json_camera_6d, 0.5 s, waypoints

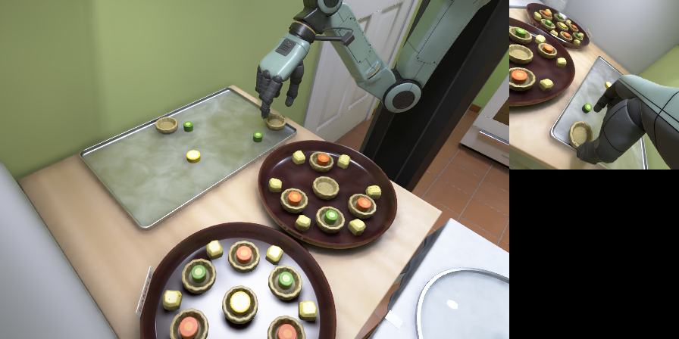R 59 -161 779, -10 72 69, -71 43 -55, 46, tips 19 11 149, 19 101 150, 8 52 90, -13 48 79. Base. Camera 511, 7 -70 -71
{"arm": {"position": [0.059, -0.161, 0.779], "rotation": [0.697, 0.541, -0.471, -0.711, 0.433, -0.554], "gripper": 0.046, "thumb": [0.019, 0.011, 0.149], "index": [0.019, 0.101, 0.150], "middle": [0.008, 0.052, 0.090], "ring": [-0.013, 0.048, 0.079]}, "base": [0.000, 0.000, 0.000]}

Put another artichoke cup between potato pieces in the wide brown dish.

{"arm": {"position": [0.057, -0.140, 0.804], "rotation": [0.686, 0.552, -0.474, -0.722, 0.431, -0.542], "gripper": 0.047, "thumb": [0.019, 0.011, 0.149], "index": [0.019, 0.101, 0.150], "middle": [0.008, 0.052, 0.090], "ring": [-0.013, 0.048, 0.080]}, "base": [0.000, 0.000, 0.000]}
